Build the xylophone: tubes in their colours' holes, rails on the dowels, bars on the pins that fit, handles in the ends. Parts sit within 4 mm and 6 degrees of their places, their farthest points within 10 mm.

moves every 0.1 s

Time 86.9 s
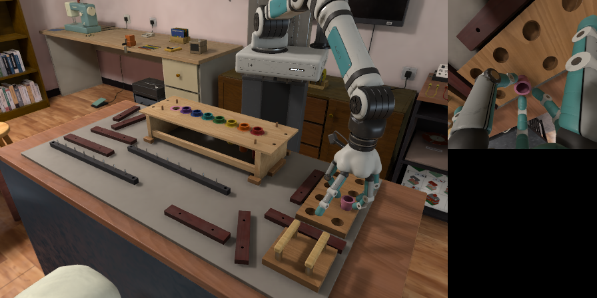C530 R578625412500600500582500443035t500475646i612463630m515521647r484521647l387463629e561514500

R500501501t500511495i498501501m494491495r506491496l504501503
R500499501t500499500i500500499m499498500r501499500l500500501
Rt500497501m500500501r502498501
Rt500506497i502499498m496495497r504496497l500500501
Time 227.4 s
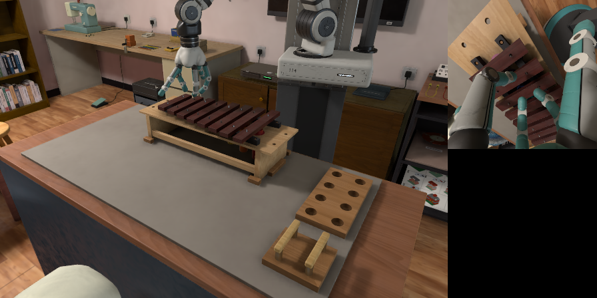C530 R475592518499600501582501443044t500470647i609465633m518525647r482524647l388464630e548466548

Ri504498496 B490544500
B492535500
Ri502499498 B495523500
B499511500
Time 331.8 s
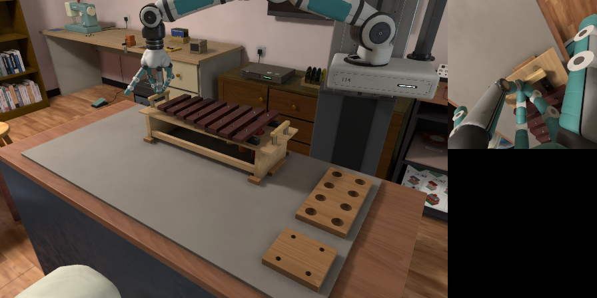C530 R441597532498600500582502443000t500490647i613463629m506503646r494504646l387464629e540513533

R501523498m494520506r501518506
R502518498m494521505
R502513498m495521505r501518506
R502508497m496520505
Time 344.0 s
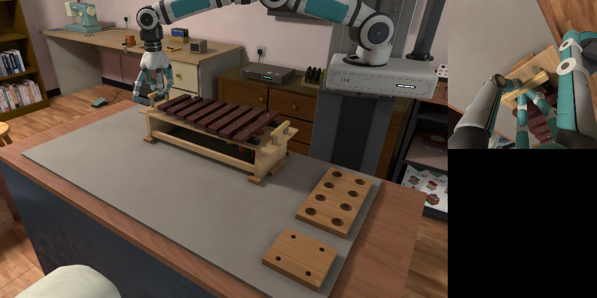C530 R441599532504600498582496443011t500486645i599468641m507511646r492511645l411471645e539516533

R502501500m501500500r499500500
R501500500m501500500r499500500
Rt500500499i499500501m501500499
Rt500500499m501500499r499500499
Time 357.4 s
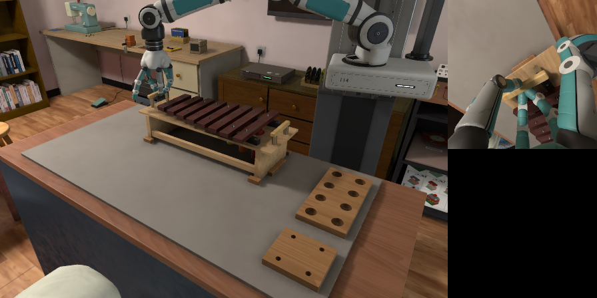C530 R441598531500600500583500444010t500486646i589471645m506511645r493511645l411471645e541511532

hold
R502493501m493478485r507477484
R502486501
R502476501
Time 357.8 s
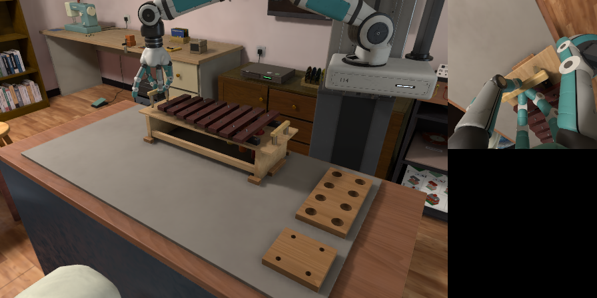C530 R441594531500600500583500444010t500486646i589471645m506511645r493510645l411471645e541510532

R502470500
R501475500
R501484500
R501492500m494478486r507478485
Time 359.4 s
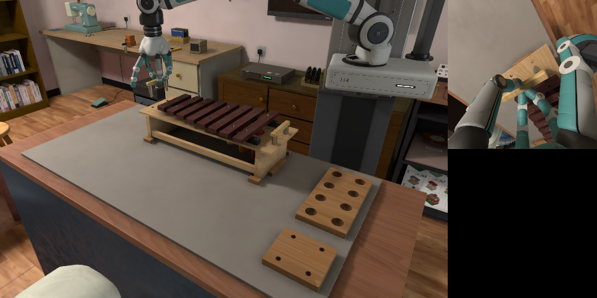C530 R441587531500600500583500444010t500486646i589471645m507511645r493510645l411471645e542508532

R501521500
R501517500
R501510501
R501503501
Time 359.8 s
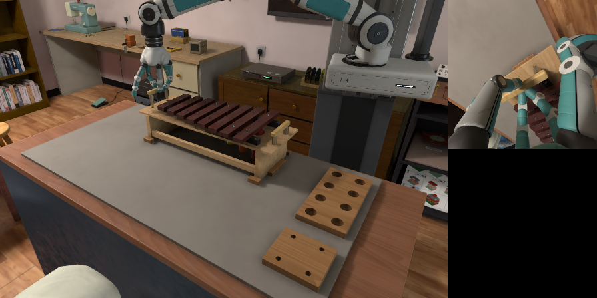C530 R441595531500600500583500444010t500486646i589471645m507510645r493510645l411471645e541510532

Rt500528479m496478487r504477486
hold
hold
hold
R502500500
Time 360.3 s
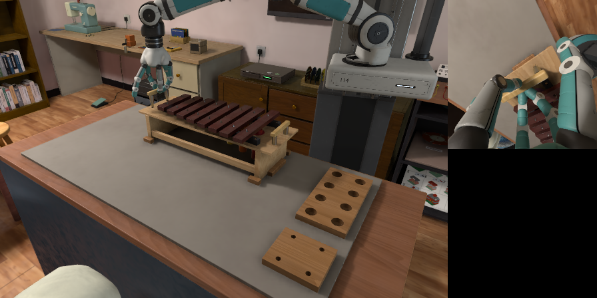C530 R441595531499600500583500444010t500486646i589471645m507510645r493510645l411471645e541510532

R502502500500499501500
R501502500
R501502500
R501502500m497478487r503477486
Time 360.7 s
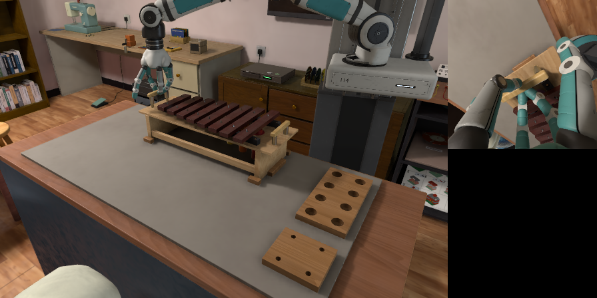C530 R441597531499600500583501444010t500486646i589471645m507510645r493510645l411471645e541510532

R502503500
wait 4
Rm498478487r502477486
hold
hold
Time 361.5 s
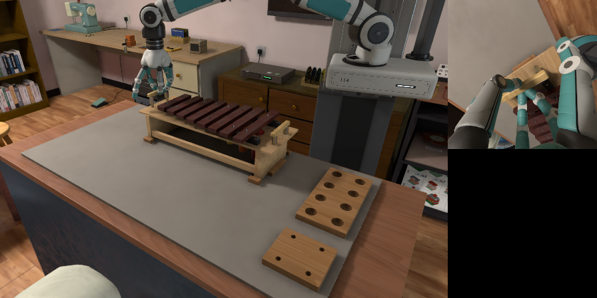C530 R441597531498600500583501444010t500486646i589471645m507510645r493510645l411471645e541510532

R502504500
R502505500
R503506500m499478488r502478487
R503507500
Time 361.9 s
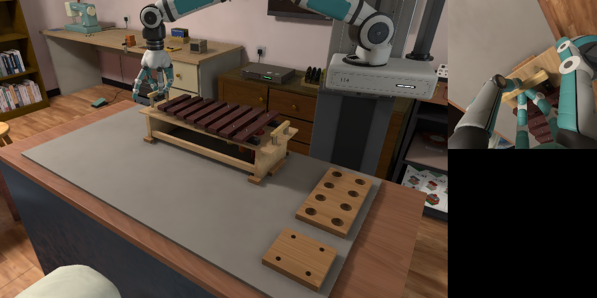C530 R441597531498600500583502444010t500485646i589471645m507510645r493510645l411471645e541510532

hold
R502505500500500499500
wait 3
R503507500
R503509500m500479489r501478488
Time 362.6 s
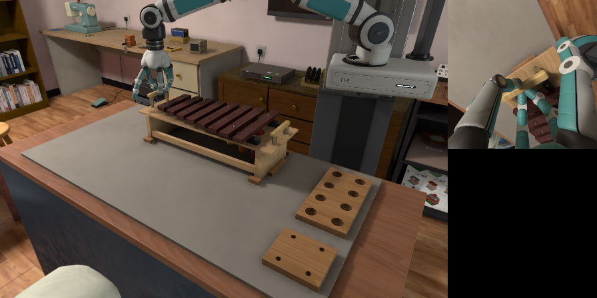C530 R441597531498600500583501444010t500485646i589471645m507510645r493510645l411471645e541510532

R503510500
R503511500
R503511500
Rt500528480m487482485r514482485
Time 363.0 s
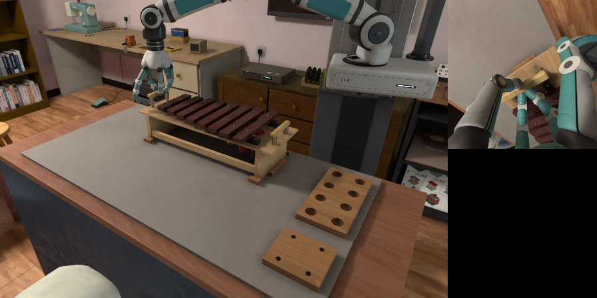C530 R442598531498600500583502444010t500485646i589471645m507510645r493510645l411471645e541510532

hold
hold
Rt500527481m489480485r512480485
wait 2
R502505500t500514491m494489493r506489493
R502503500t500501500m499500500r501500500
R502501500t500499500m500501500r500501500
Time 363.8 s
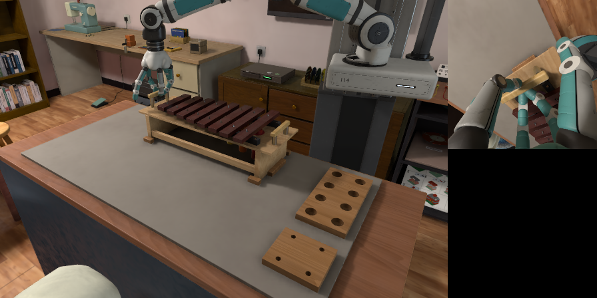C530 R441598531498600500583501444011t500485646i589471645m506511645r494511645l411471645e541510532

R501500500
Rt500500499m500500499r500500499
Rt500500499m500500499r500500499
Rt500497499m502502499r498502499
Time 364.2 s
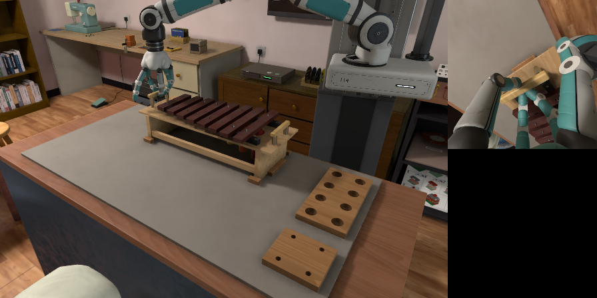C530 R441598531499600500583501444015t500483646i589471645m507513645r493513645l411471645e541510532

hold
Rt500497500
Ri510497495m502502501r498502501l490497495
R502498501t500499501i515495491m503502502r497502502l484495491
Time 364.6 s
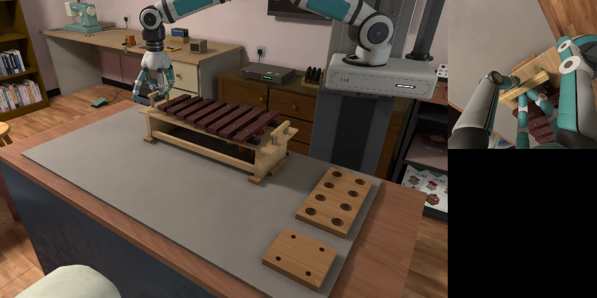C530 R441598531499600500583501444021t500480646i594470643m509515645r491515645l407470643e541510532

R501493501t500499501i515495491l484495490
R500488501500501500500i511496492l487496491
R500486501i509497492l490497492
R501488501500501499500i505498495m501501500r499501500l493498494
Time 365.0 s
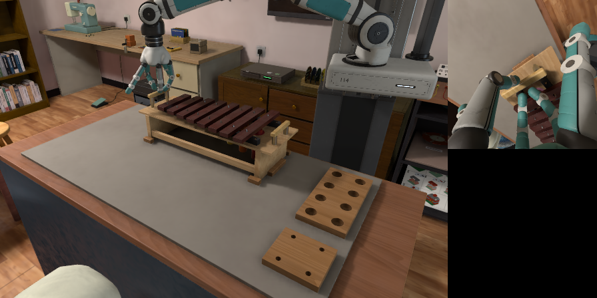C530 R441594532499600500582501443024t500479647i606465635m511516646r489516646l390464632e541510532

R501492500
Ri503499497l497499497
R501499500
Ri504499497
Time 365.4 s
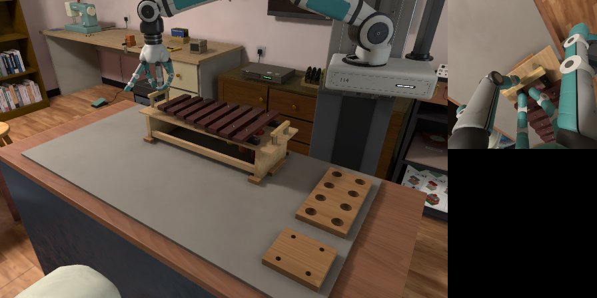C530 R441593532500600500582500443026t500479647i605465636m512517646r488517646l389464631e541510532

R501499501500502500500t500502500i507498493m500499500r500499500l498499498
R502499500500513500500t500505500m498496500r503496500
R502499500500526500500m496493500r505493500
R501499500500537501500t500505500m496494500r503496500
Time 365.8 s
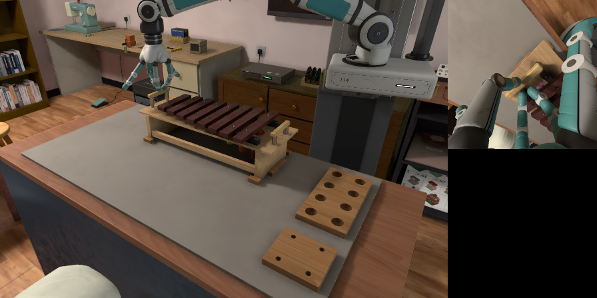C530 R441593532500600500564500423017t500484647i608465633m510513647r491513647l389464631e541510532

R501499500500544501500t500505500r503496500
R501498500500547500500t500505500m497497500r502497500
R501498500500549500500t500507496i504499497m496495497r504494497l500500499
R501499501500549500500t500501500i505499496m500499500r501499500l499500498
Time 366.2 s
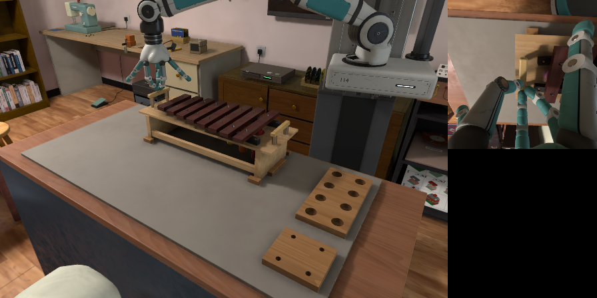C530 R441593531500600500497500400005t500490645i610464632m507509646r493509646l390464631e541510532

R502499501500547500500t500504498i504499496m498497498r503497498
R502499500500541500500t500510495i499500500m494493495r507492494l499500500
R501499500500532500500t500499500i501499499m499501500r501500499l496499496
R501499500500518500500t500504498i501500499m496496498r504496497l498499498
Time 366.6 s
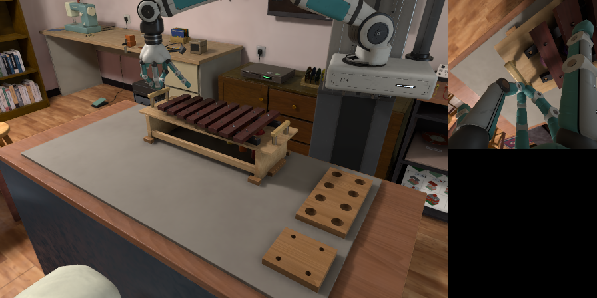C530 R441593532500600500445500417002t500493644i609464633m507507645r493507645l390464632e541510532

Rt500495503i504499496m500503502r500503502l497499497
Rt500499501m499501500r501500500
Rt500496502m500502501r500502501
hold
R501500501t500498501
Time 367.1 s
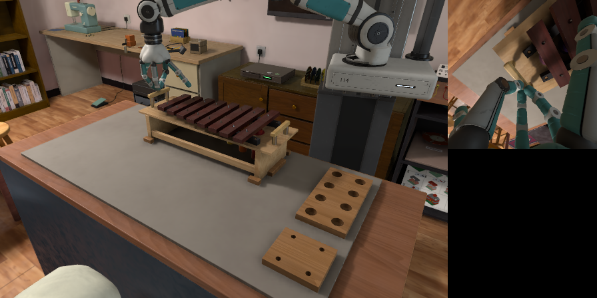C530 R441593532500600500443500417006t500490646i612464630m507508646r493508646l388464629e541510532

R501502501
hold
hold
hold
R501500499
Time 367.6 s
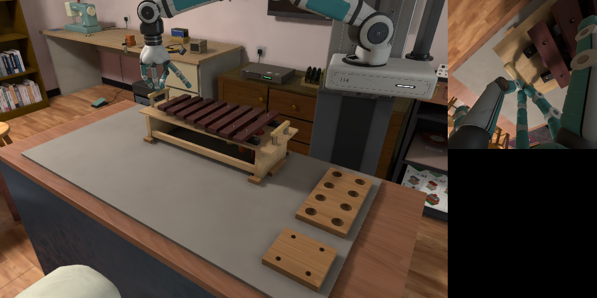C530 R441593532500600500444500417007t500489646i612464629m507508646r493509646l388464629e541511532

R501501498
hold
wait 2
R501502500
R501504500
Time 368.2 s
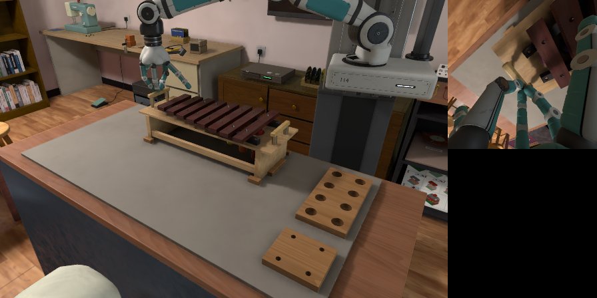C530 R441594531500600500444500417006t500489646i612464629m507508646r493508646l388464629e541511532

R502507500m499501501r501501501
R502511500
R502513500
R502516501t500500501m499502501
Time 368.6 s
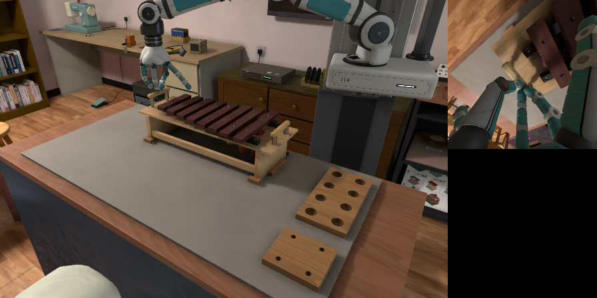C530 R441594531499600500444500417005t500489646i612464629m507507646r493508646l388464629e541511532

hold
R502515500t500499501m499503501
Rm499503501r501502501
R502512500r501502501
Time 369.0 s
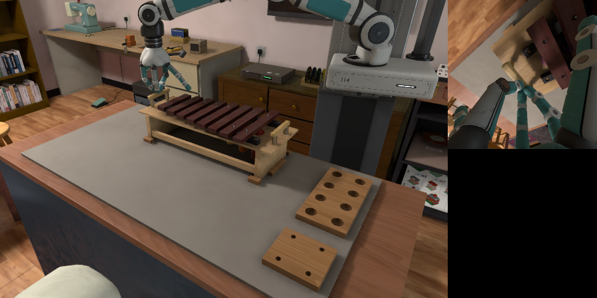C530 R441595531499600500444500417004t500491646i612464629m507508646r493508646l388464629e541512532

Rt500497501m499503501
Rt500497502
Rt500496502m499504502r501503502
hold
Rm498504502
R503508501m498505502r501504502
R503505501t500495503
R502502501
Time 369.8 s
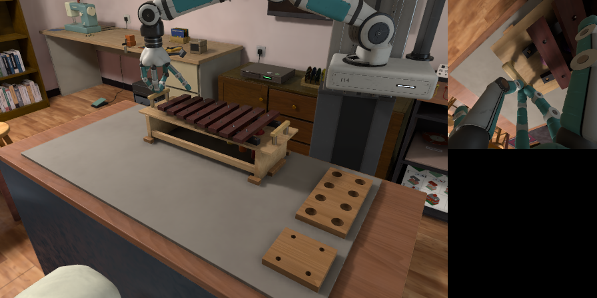C530 R441595531499600500444500417005t500489646i612464629m507508647r493508647l388464629e541511532

R502499500
R502499500m500501500
R502499500m500499499r500500499
hold
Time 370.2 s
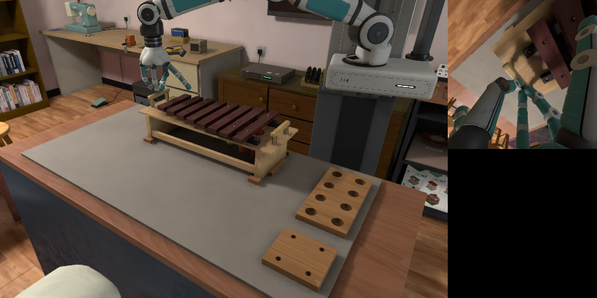C530 R441595531500600500444500417010t500487648i612464629m507510648r493511648l388464629e541511532

Rt500499500r500498499
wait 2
R501502500t500500499
R501505500t500501499
R501509500
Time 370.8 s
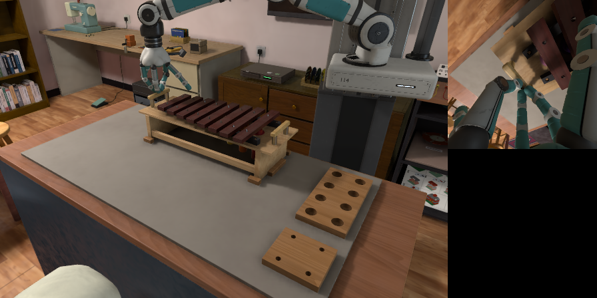C530 R441595531500600501444500417008t500488647i612464629m507509647r493509647l388464629e541511532

R501512500t500501500
R502515500r501501500
R502519500
R502521500t500499501
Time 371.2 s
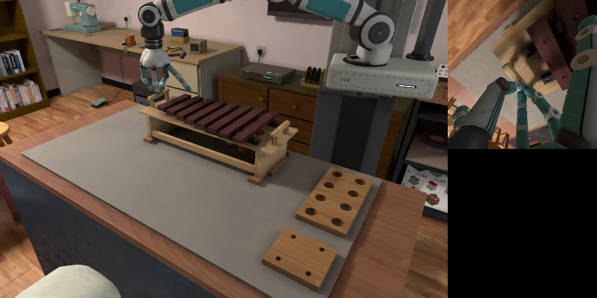C530 R441596531499600500444500417002t500492645i612464629m506507645r494507645l388464629e540512532

R503521500t500497502
R503519500t500496503m500503502r500504502
Rt500495504m500505503
Rt500494504r500506503
Rt500493504m500506503r500506503
Rt500492504m501506503r499507503
Rt500491505m501507504r499507504
Rt500490505r499508504
Rt500489505m501508504
R502517500m501509505r498509505
R502514500t500488506r498510505
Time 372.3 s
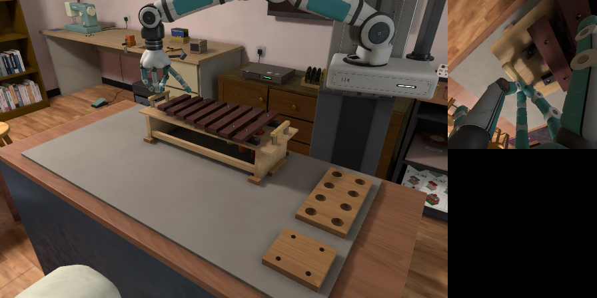C530 R441597531499600500444500417000t500492645i612464629m506506645r494506645l388464629e540512532

R502510500t500487506m502510505r498511505
R502506500m502511505
R502502500t500488506m502511505r498511505
R502499500
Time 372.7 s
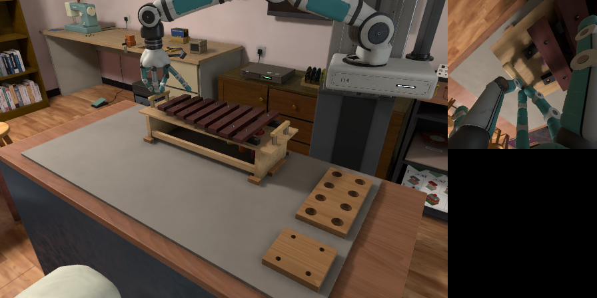C530 R441596531500600500444500417011t500486648i612464629m507511648r493511648l388464629e540512532

R501497500
R501498500t500496501r500503501
Rt500499500m499500500r501500500
R502499500t500502499m499496498r501496498
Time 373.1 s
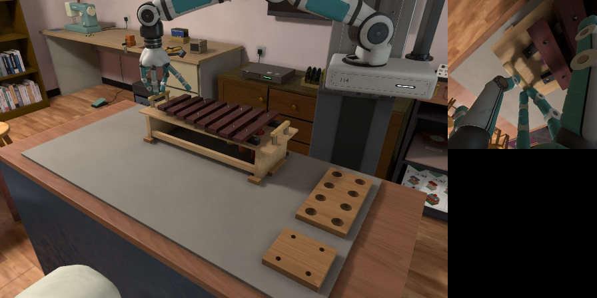C530 R441596531500600500444501417021t500480651i612464629m508516650r492516650l388464629e540512532

Rt500506497m499495497r502495497
Rt500507497m499494497r502494497
Rt500506497m499496498r501495498
Rm499497499
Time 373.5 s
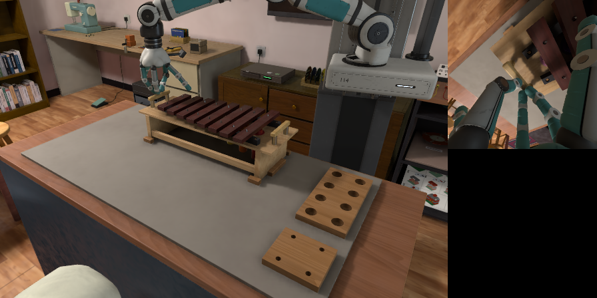C530 R441596531500600500444500417010t500487648i612464629m507511648r493511648l388464629e541512532

Rm499498499
R501499500500498500500t500499499m500500499r500500499
R501499500500487500500t500495499m502504499r498504499
R501499500500474500500t500492500m504507500r496507500
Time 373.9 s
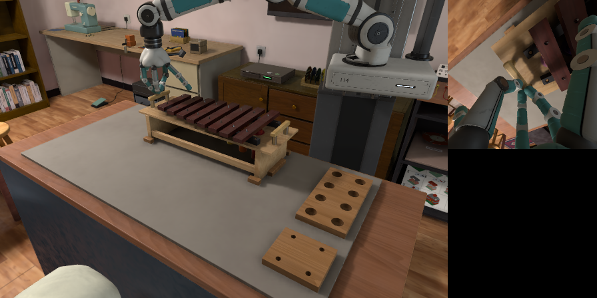C530 R441596531500600500451501413009t500487646i612464629m507510646r492510647l388464629e540512532

R502499500500463500500t500492500m505507500r495507500
R502499501499456500500
R501499501499453500500t500497500r498503500
R501499501500451501500
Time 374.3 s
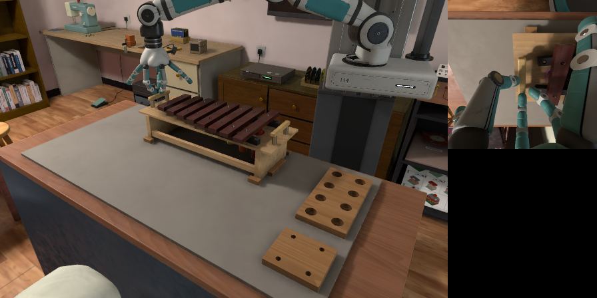C530 R441596531500600500511500401025t500479646i612464629m512516646r488516647l388464629e540512532

R501499500500451501500
R502498499500453500500
R502500500500460500500
R501499500500468500500
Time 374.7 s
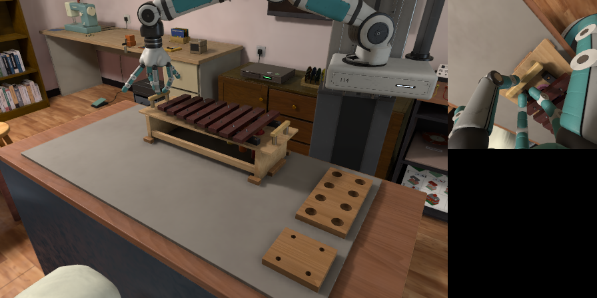C530 R441596531500600500572500431026t500479646i612464629m512517646r488517647l388464629e541511532

R501499501500482500500
R501499500500494500500
hold
hold
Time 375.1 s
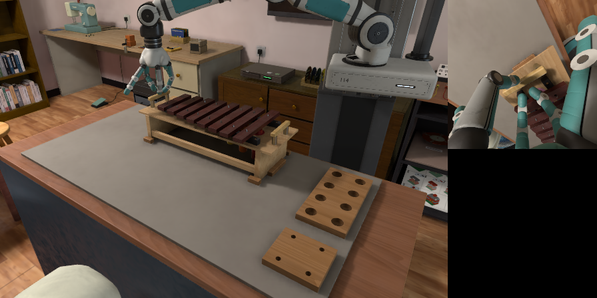C530 R441596531500600500582500443026t500479646i612464629m512517647r488517647l388464629e540512532

R503503501
R504508502
R503509502
R502508501
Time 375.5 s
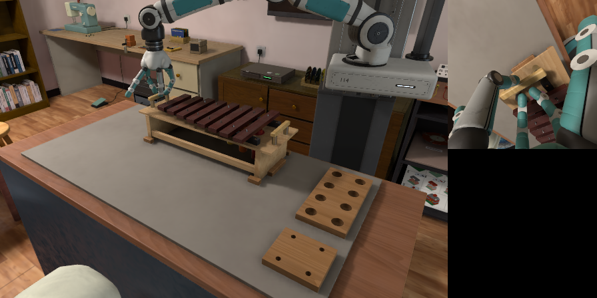C530 R441599532500600500582500443026t500479646i612464629m512517647r488517647l388464629e540512532

R501504500
hold
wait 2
Rt500503500m498497500r502497500
Rt500504500m497496500r503496500
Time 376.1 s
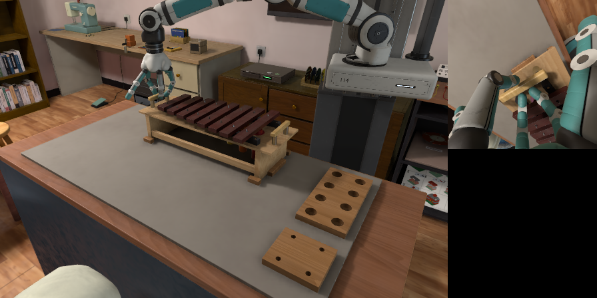C530 R441600532500600500582500443026t500479646i612464629m512516647r488517647l388464629e540512532

R502499500t500504500r503496500
Rt500504500m497496500r503496500
Rt500504500m497496500r503496500
Rt500499500m497496500r503496500
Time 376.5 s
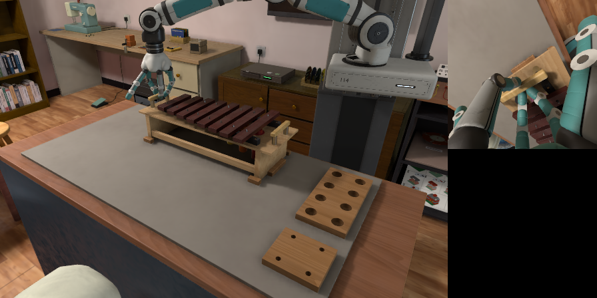C530 R441600531500600500582500443016t500483647i612464629m509512647r491512647l388464629e540512532

Rt500501499m499499499r501498499
Rt500512494i498500502m494491494r506491494l502501502
Rt500523486i495501504m489485488r510485488l506502505
Rt500529480i494502505m486479483r514480483
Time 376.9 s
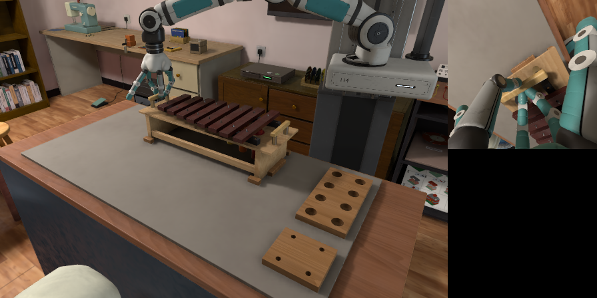C530 R441600531500600500582500443011t500485646i610464632m507511646r493511646l391465632e540512532

Ri494502505l506502505
Ri494502505r513479483l506502505
Ri494502505l506502505
Ri494502504m488479484r512479484l506502504
